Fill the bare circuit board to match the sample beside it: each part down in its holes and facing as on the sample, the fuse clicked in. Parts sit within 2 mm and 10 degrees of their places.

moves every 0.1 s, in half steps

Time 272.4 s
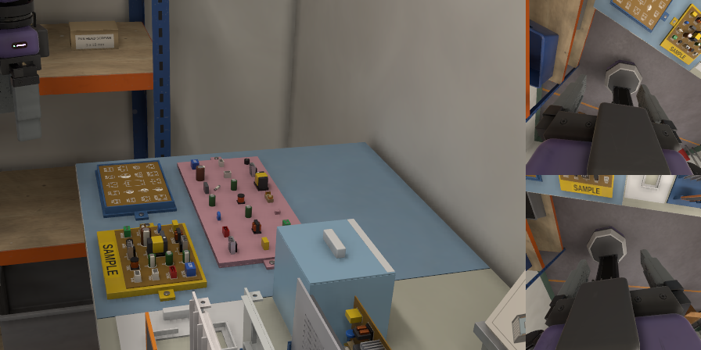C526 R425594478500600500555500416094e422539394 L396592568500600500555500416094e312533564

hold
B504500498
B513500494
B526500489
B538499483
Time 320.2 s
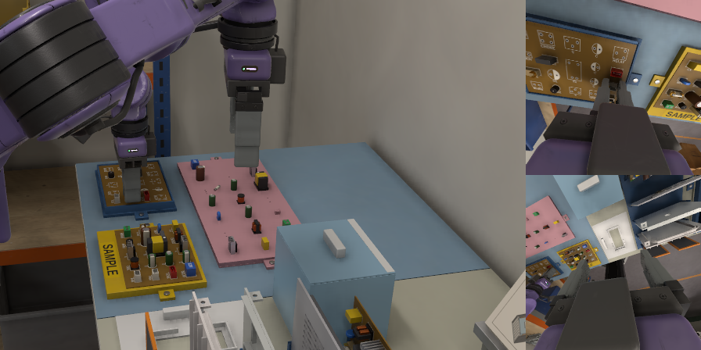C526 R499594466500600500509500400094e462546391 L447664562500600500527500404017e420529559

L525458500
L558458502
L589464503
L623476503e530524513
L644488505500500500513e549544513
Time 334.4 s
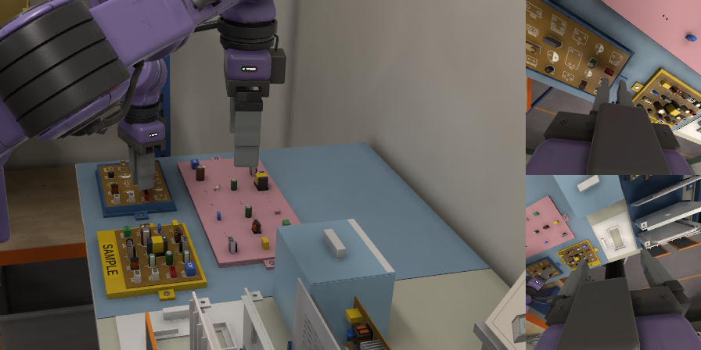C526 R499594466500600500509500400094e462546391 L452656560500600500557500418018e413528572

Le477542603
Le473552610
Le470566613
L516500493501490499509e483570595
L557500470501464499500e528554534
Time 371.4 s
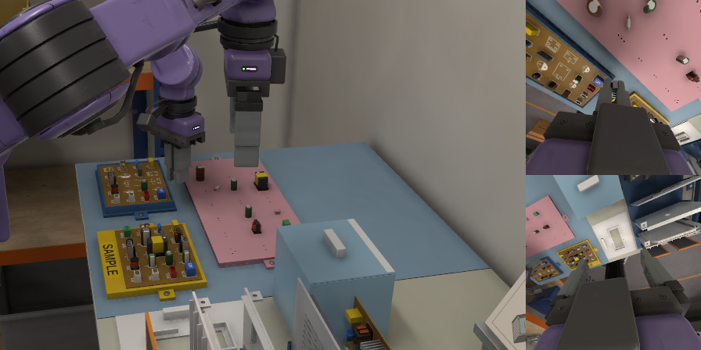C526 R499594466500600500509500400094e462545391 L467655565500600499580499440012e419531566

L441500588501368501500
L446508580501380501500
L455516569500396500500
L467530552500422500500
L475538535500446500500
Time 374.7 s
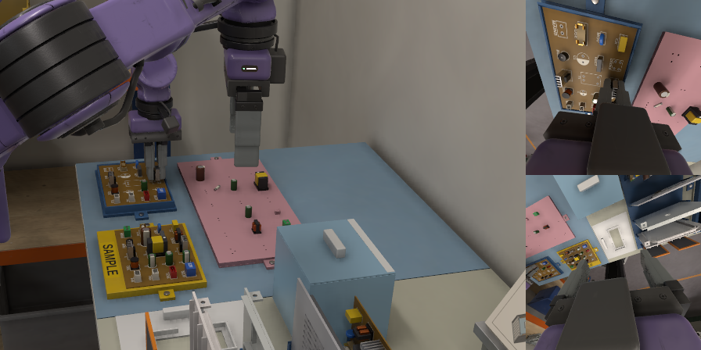C526 R499594466500600500509500400094e462546391 L455663583500600500596500527012e421533568

L501506501
L500508500
L500510500
L500508500
L500506500
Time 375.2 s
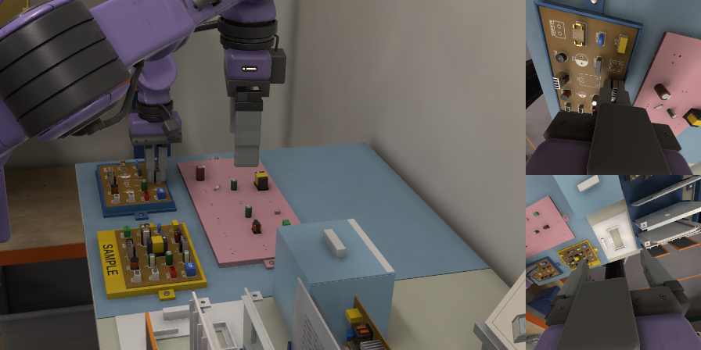C526 R499594466500600500509500400094e462546391 L456665583500600499596500527012e422534568

hold
hold
L499502501500500500510
L499502501500500500504
hold
L500502500
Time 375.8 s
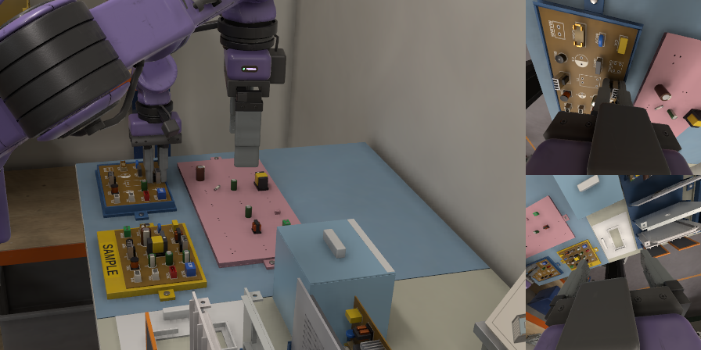C526 R499594466500600500509500400094e462546391 L455665583500600500596500527016e422534569

L500500500
L500492500
L500482500
L500468500
L500458500
L503458500
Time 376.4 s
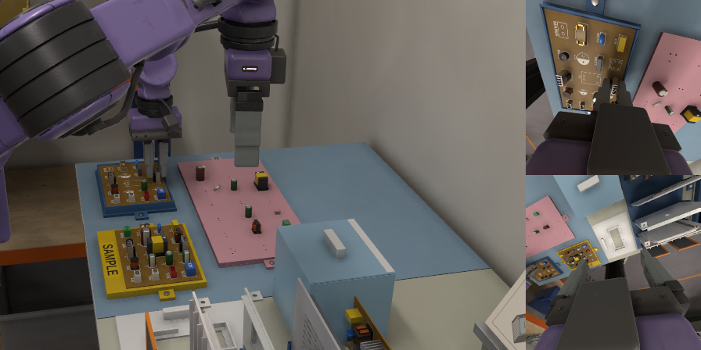C526 R499594466500600500509500400094e462546391 L456661583500600500596500527016e420532567

L510464502
L532476510
L560488522501500501521
L590498532
L607504538
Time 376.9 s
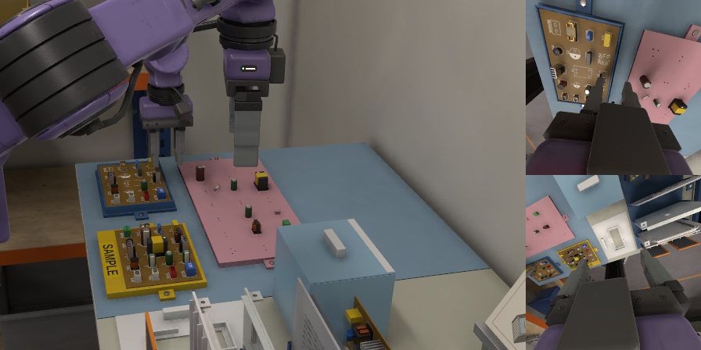C526 R498594466500600500509500400094e462546391 L463657585500600500596500527037e420532566

L597510534
L576512527
L546512516
L524510507
hold
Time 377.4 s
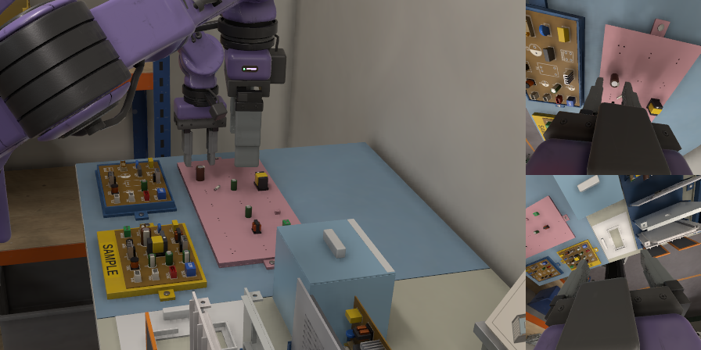C526 R499594466500600500509500400094e462546391 L476659590499600500596501527037e427539568

L503504500
hold
hold
hold
L499510501
L499518501e504510513
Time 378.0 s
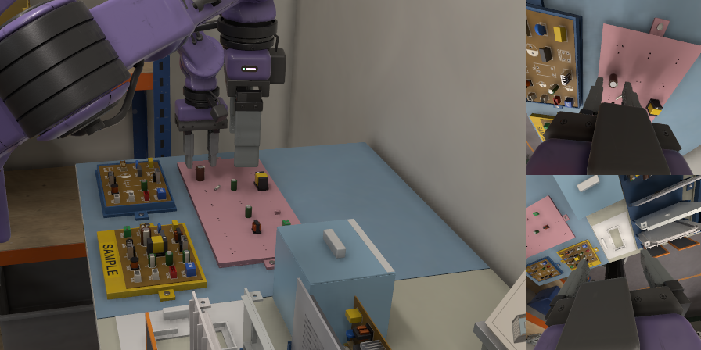C526 R499594466500600500509500400094e462546391 L477660590500600500596500527037e427540568

L499522501e507514513
L500520500
L500514500
L500508500500500500475
L500504500
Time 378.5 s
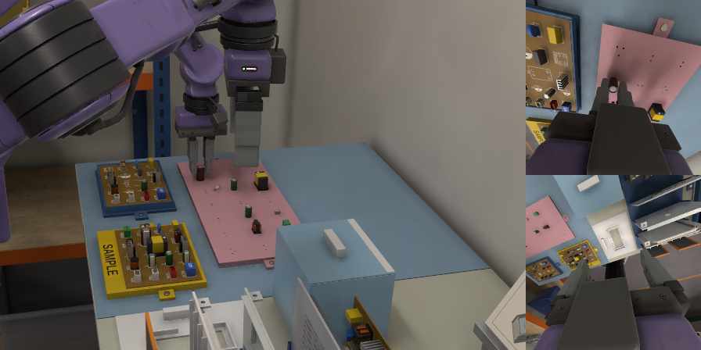C526 R499594466500600500509500400094e462546391 L477663591500600500596500527017e429542570

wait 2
L500500500
L500490500500500500493
L499476499500502500500
L493456498500508500504
L484442498500518500500
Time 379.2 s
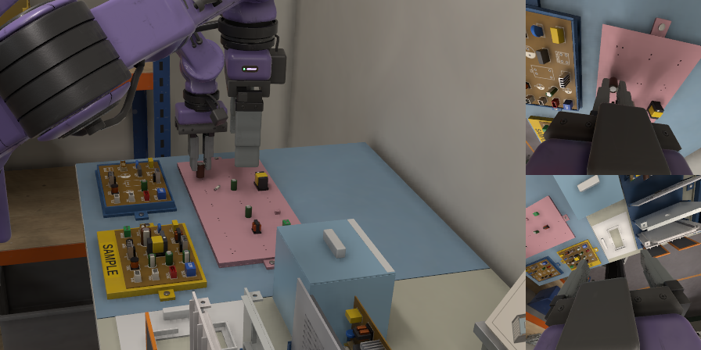C526 R499594466500600500509500400094e462546391 L477660590500600500597500526017e427540570

L469440497500536500500
L452448496500556500500
L432466496499582501500
L415482493499602501500
L401494493499618501500
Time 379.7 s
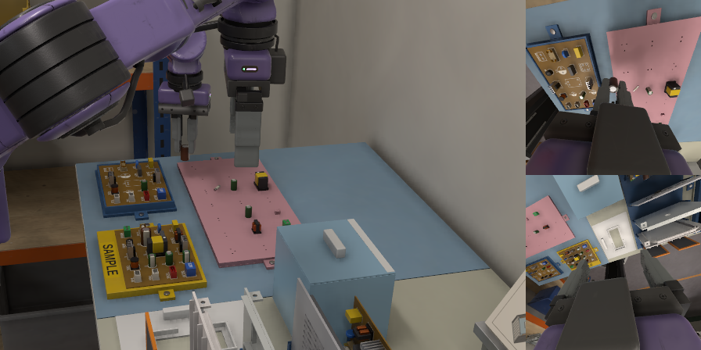C526 R499594466500600500509500400094e462546391 L467651590500600500599500488017e417531573

L394498491500628500500e416472557
L393500490500630500500
L395502490500626500500
L408508492499612501500
L422518492500596503500
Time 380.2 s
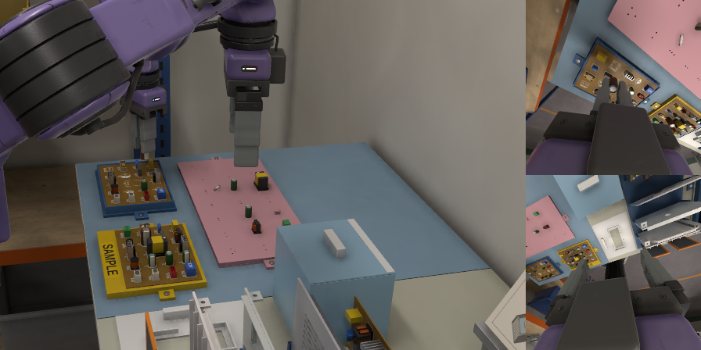C526 R499594466500600500509500400094e462546391 L448651588501600500558499419017e400527583

L444530494500572503500
L459540495501550501500
L477540497500528500500
L487536498
hold
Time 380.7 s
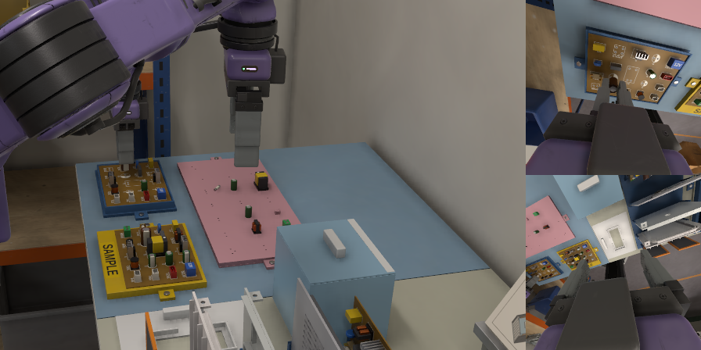C526 R499594466500600500509500400094e462546391 L440658588500600500527500404017e400529586

L497512500
L500504500
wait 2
L500502500
hold
L500506500
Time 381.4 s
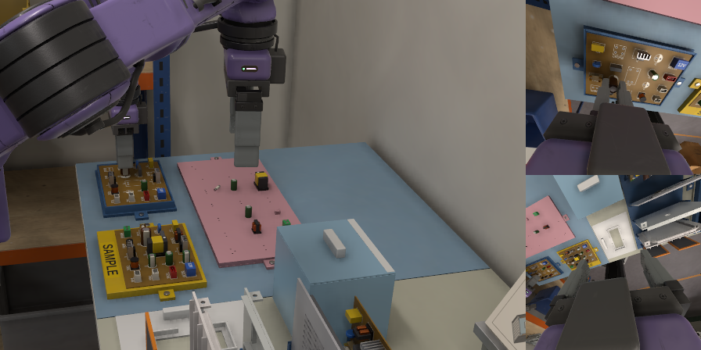C526 R499594466500600500509500400094e462546391 L440659587500600500527500404017e401529586

L500508500
L500510500
L500510500
hold
hold
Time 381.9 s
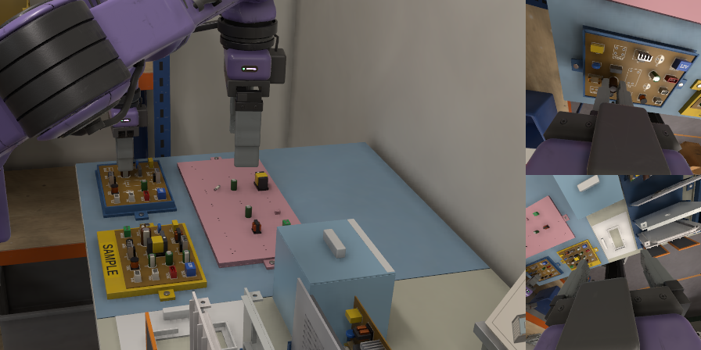C526 R499594466500600500509500400094e462545391 L440661587500600500527500404017e403530587

hold
hold
L500500500
hold
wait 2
L500500500500500500510
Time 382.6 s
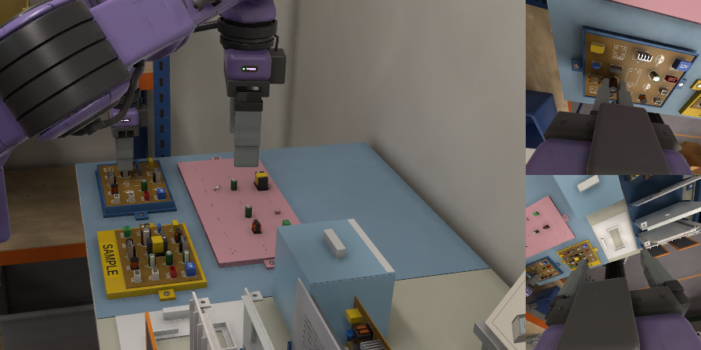C526 R499594466500600500509500400094e462546391 L440661587500600500527500404017e403530586

L500500500500500500505
hold
L500498500
L500494500
L500486500
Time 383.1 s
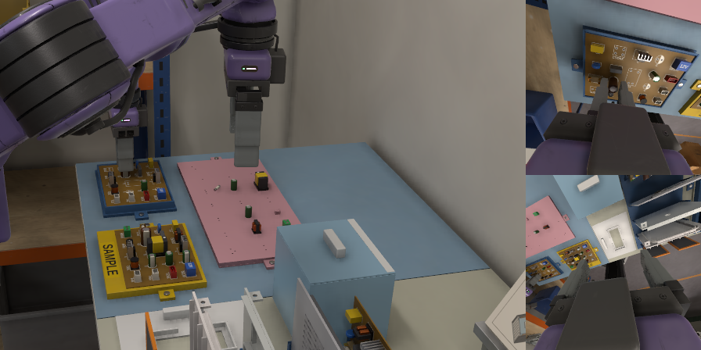C526 R499594466500600500509500400094e462545391 L440661587500600500527500404022e403530586

L500480500
L511478500500510500500
L527480496500524500500
L560486492500550500500
L595492489500578500508
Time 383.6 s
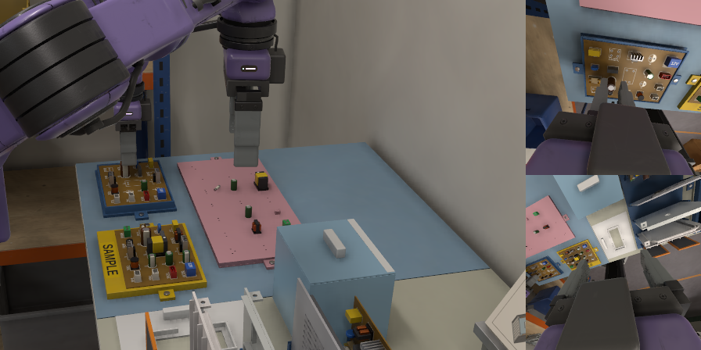C526 R498594466500600500509500400094e462545391 L443657587500600500517500401022e400530587

L628496485500604500500
L650498482500622500500
L662498480500632500500
L666500478500636500500
L662504480499634499500e577600522
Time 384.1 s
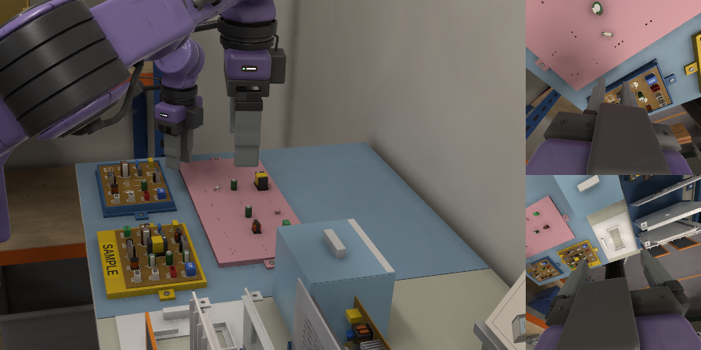C526 R499594466500600500509500400094e462546391 L470657584499600500444500417030e411543595

L652508481499626499500e578600508
L625516485499604499500e566588500
L594522487500578497500e554572492
L557524492500548497500
L528520495
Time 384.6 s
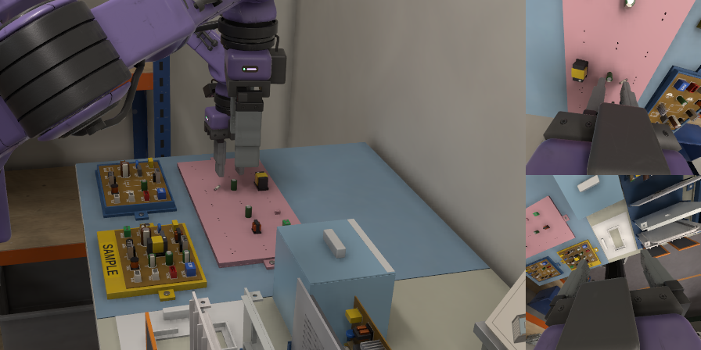C526 R499594466500600500509500400094e462546391 L493659581499600500405499469030e424559595

L511514497
hold
hold
hold
hold
L500510500
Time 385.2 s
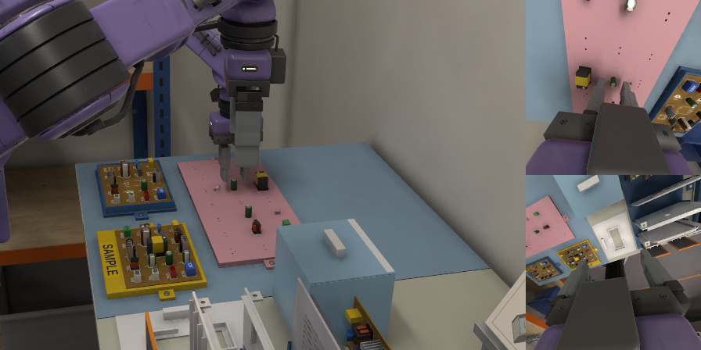C526 R499594466500600500509500400094e462546391 L494661581500600500404500473030e425561595

L500518500
L500522500
L500520500
L500514500
L500508500500500500478
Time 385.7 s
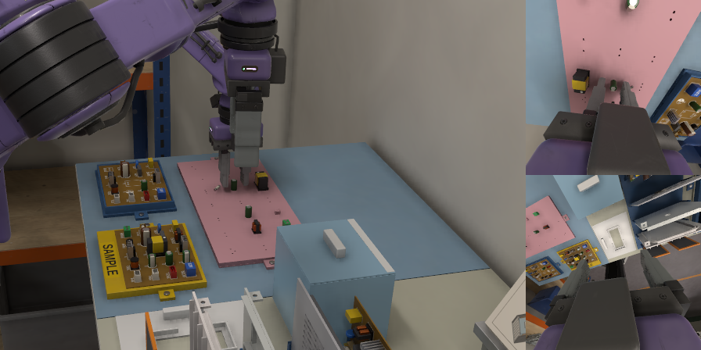C526 R499594466500600500509500400094e462546391 L494664581500600500404500473030e426563595

hold
hold
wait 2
L500488500500500500496
L499476499
L494456500500492500500
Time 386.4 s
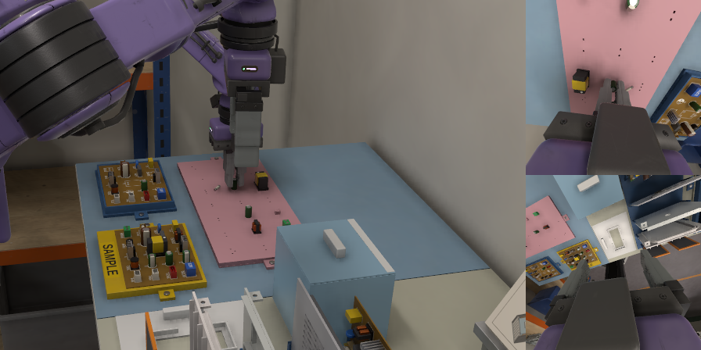C526 R499594466500600500509500400094e462546391 L494664581500600500404500473011e426562595

L489442497500480500500
L476440495500458500500
L465448492500436500500
L449466491500410500500e470438487
L439482486500390500500e472436480
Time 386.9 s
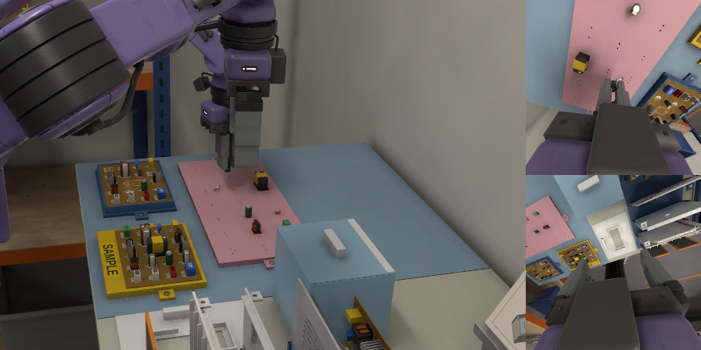C526 R499594466500600500509500400094e462546391 L490654580501600500415501447011e421552594

L431492486499376501500
L427498485499368501500
L424498485499364501500
L422500486500362503500
L422498486501362501500
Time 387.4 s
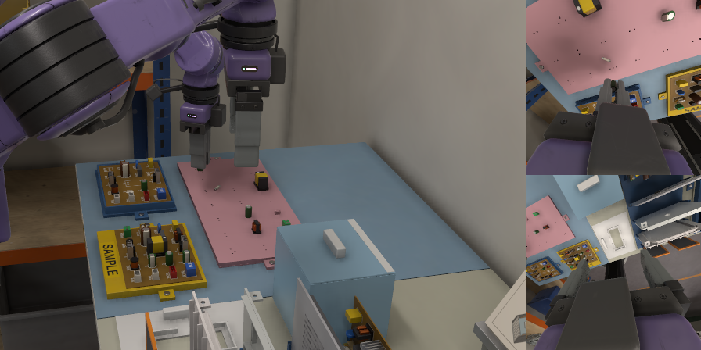C526 R499594466500600500509500400094e462545391 L476653577500600500484500401011e417539586

L424500488501362501500
L425500486500362500500e485448430
L424500488500362500500e484454432
L424500488500362500500e483458433
L424498488500362500500
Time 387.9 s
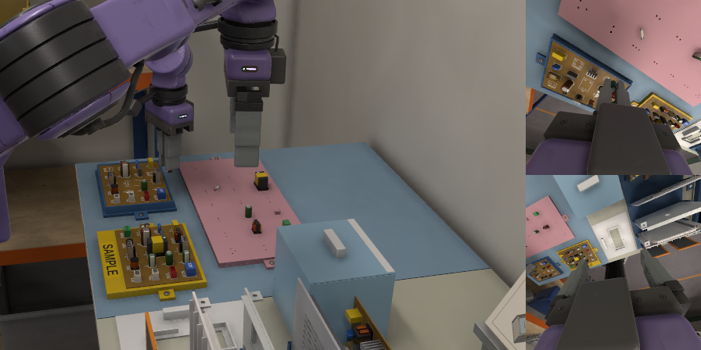C526 R499594466500600500509500400094e462545391 L462653574500600500568500427011e414529572

L425498486500364500500
L427500485500368500500
L434508486500380500500
L442518489499396501500
L458530494500422500500
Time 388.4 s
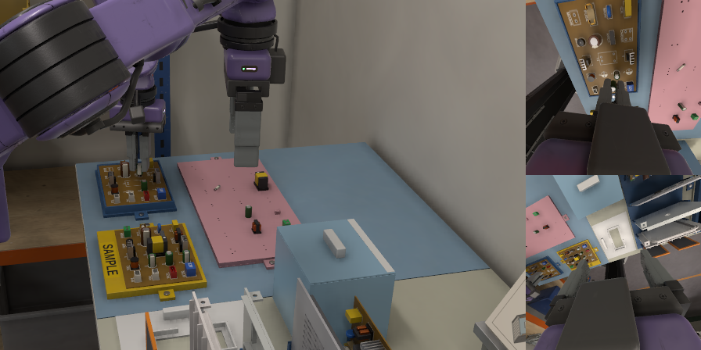C526 R499594466500600500509500400094e462545391 L448654571500600500600500502011e412524560

L470540495500446500500
L483542497500470500500
L490536498
L496524499500494500500
hold
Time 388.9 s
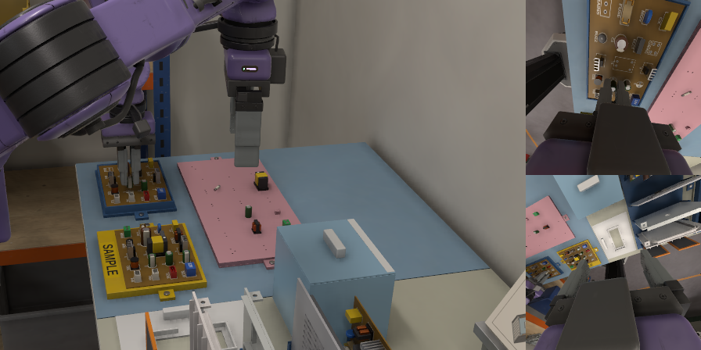C526 R499594466500600500509500400094e462546391 L444661571500600500596500526011e417527560

L500504500
hold
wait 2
L500502500
L500506500
L500508500
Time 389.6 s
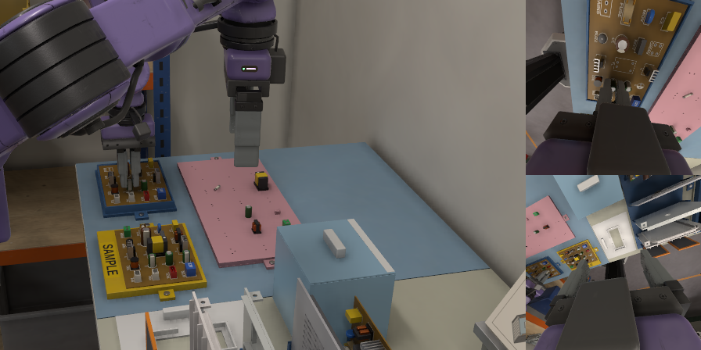C526 R499594466500600500509500400094e462546391 L444662571500600500596500527011e417528560

L500510500
L499508501
L499506501
hold
L500502500
hold
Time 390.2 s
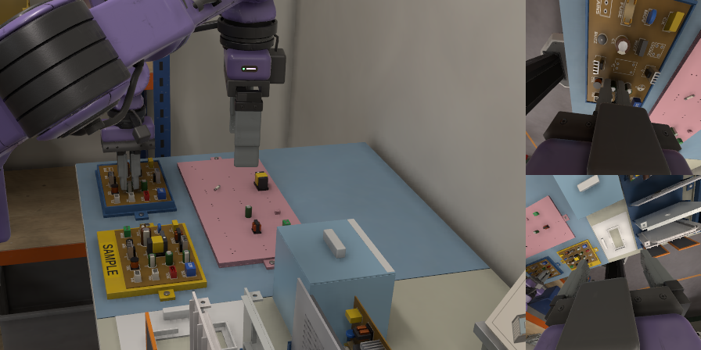C526 R499594466500600500509500400094e462546391 L444663571500600500596500527011e418529561

hold
L500502500500500500510
L500502500500500500504
L500500500
L500492500
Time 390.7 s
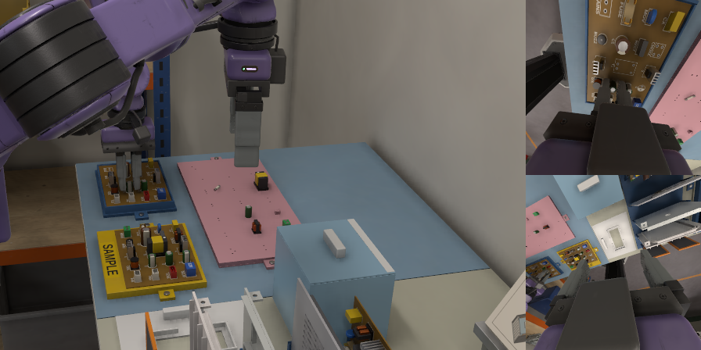C526 R499594466500600500509500400094e462546391 L444663571500600500596500527015e419529561

L500484500
L500474500
L501468499
L510468493499508501500
L526472486499520501500
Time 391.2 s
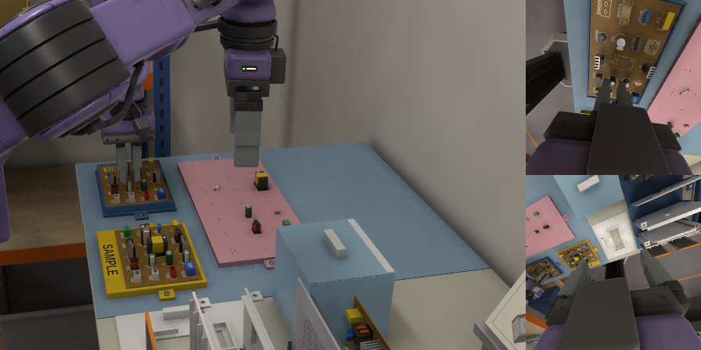C526 R499594466500600500509500400094e462546391 L445658570500600500597500525015e415526559

L554482473500542500500
L584490457500562500521
L617496442500586500500
L641498430500602500500
L654500423500614500500e562552504
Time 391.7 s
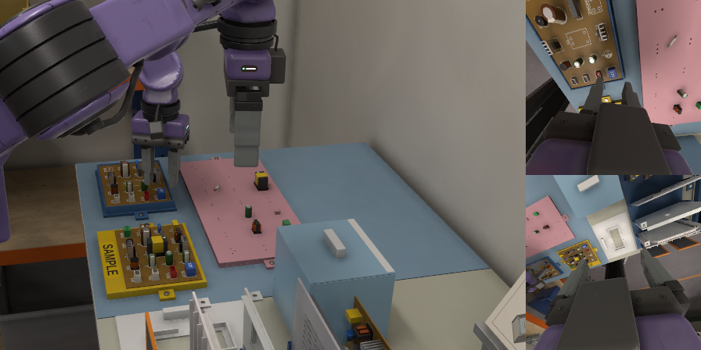C526 R499594466500600500509500400094e462545391 L464657561499600500597501478036e420529556

L660500420500618500500e565562509
L661500419500620500500
L660500420499618499500
L650504424499610499500
L634508434500598497500
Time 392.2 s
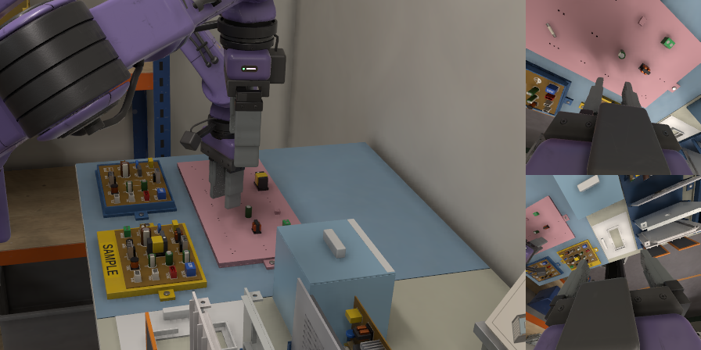C526 R499594466500600500509500400094e462546391 L493657546499600500554501416036e433542558

L604516449500576497500
L571522464500552497500
L541524479499530499500
L519520490
L509514497
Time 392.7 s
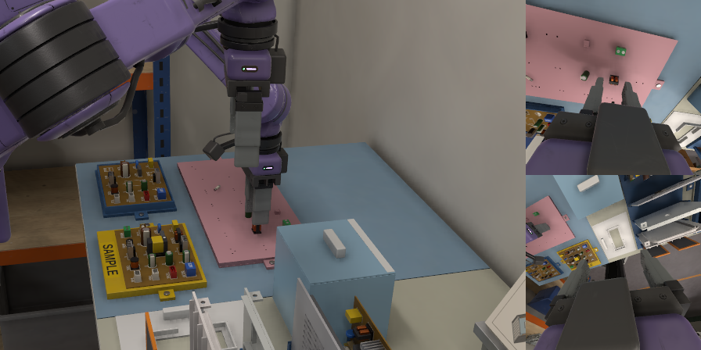C526 R499594466500600500509500400094e462546391 L505661540499600500527500404036e440555557

hold
hold
L500500500
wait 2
L500508500
L500516500
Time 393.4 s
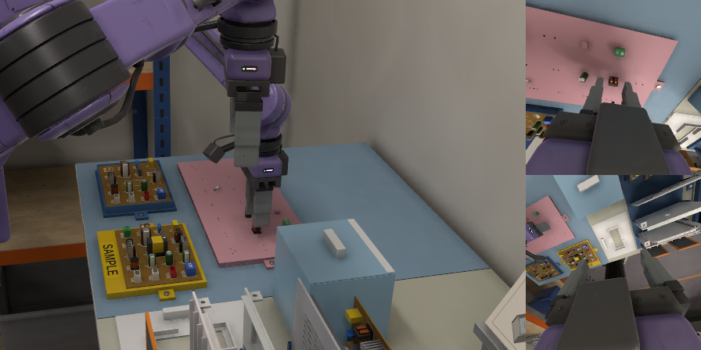C526 R499594466500600500509500400094e462546391 L505662540500600500527500404036e440556557

L497522500
L499520501
L497516500
L500510500500500500475
L500504500
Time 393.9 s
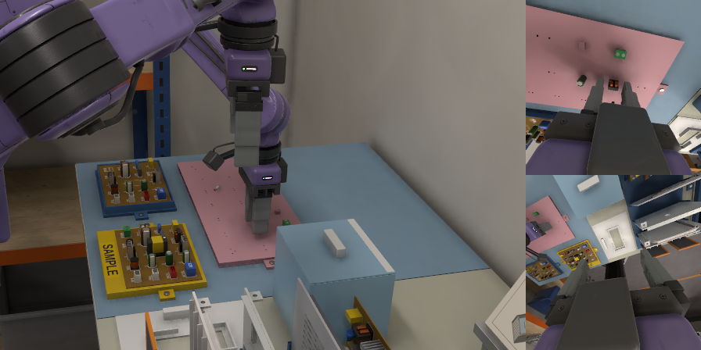C526 R499594466500600500509500400094e462546391 L505665540500600500527500404019e441558556

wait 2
L500498500
L500488500500500500493
L499474501
L489454511
L474442525
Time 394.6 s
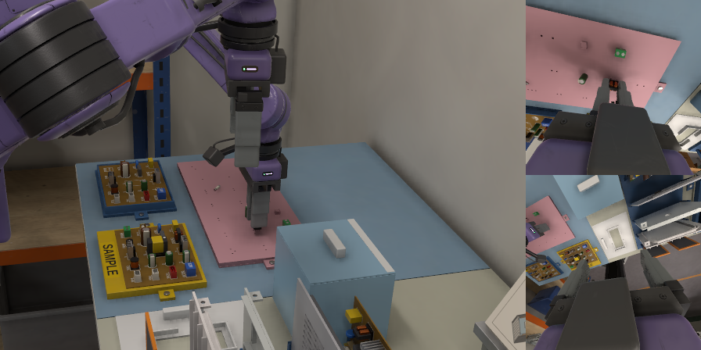C526 R499594466500600500509500400094e462546391 L505662541500600500527500404017e440556557

L448440550
L421448577500500500500e441422557
L397466600e431422573
L381482616e422430581
L371494623
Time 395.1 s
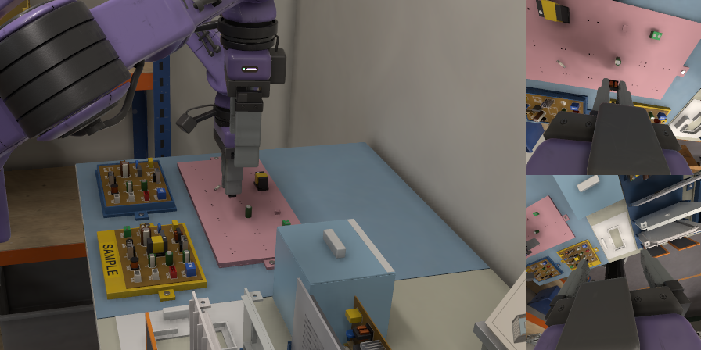C526 R499594466500600500509500400094e462545391 L491653555501600500527500404017e430542567

L367498627
L365500625
L365500625
L371502620
L381504610e413480565
